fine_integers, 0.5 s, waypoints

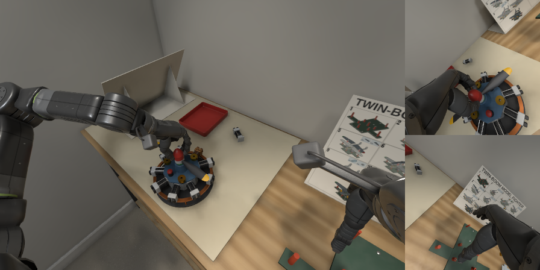R 527 -231 1075, 0 0 -100, 100 0 0, 96, tips 15 -12 123, 21 106 124, 4 106 125, -13 107 122, -28 104 102. L 482 170 986, -1 -1 -100, -99 16 0, 23, tips 14 -27 124, 24 -66 125, 6 -64 125, -10 -41 57, -22 -41 51. Base. Camera 282 -156 1398, 51 53 -68, 67 -74 -8
52700,-23066,107463,-22207,-22203,21,9600,1494,-1202,12307,2112,10563,12425,394,10632,12533,-1255,10667,12163,-2815,10435,10223,48153,16982,98642,20264,-23899,22,2304,1415,-2692,12397,2415,-6566,12504,614,-6426,12510,-1002,-4127,5659,-2165,-4134,5135,0,0,0

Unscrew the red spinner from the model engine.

52741,-23139,107410,-22203,-22199,13,9600,1492,-1200,12307,2113,10562,12425,393,10631,12533,-1256,10666,12164,-2816,10434,10224,48203,16912,98628,29706,-10269,-17,804,1705,-3953,12083,2298,-5961,12372,557,-5814,12267,-1039,-4257,5589,-2113,-4089,5143,-5,0,-2
